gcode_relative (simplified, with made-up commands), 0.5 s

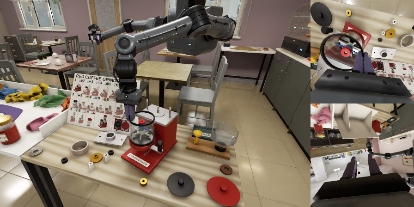R 392 -584 1172, 39 86 -34, -91 41 1, 34. L 643 198 966, -1 1 -100, 49 -87 -1, 6. Base. Camera 975 696 1344, -61 -64 -47, -73 69 1

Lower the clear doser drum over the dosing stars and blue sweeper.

T2 G91 G1 X-0.5 Y-1.1 Z-2.7 A-0.1 B-0.1 C-0.1 S22.7
